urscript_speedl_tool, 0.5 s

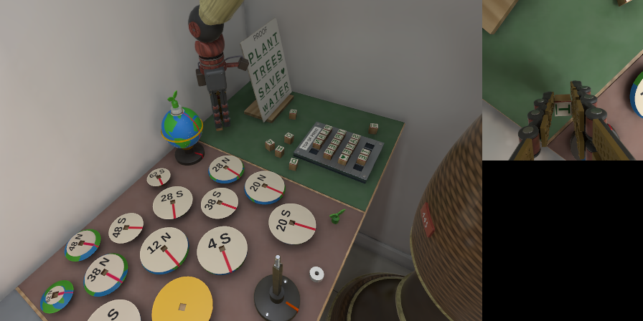R -103 528 688, 0 100 0, 18 0 -98, 21. Base. Camera 602, -6 72 69, 100 8 0

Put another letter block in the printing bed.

speedl(in_tool([0.153, 0.100, -0.031, -0.01, -0.01, 1.53]), a=5)
rq_move(229)
set_base([0.000, 0.000, 0.000])
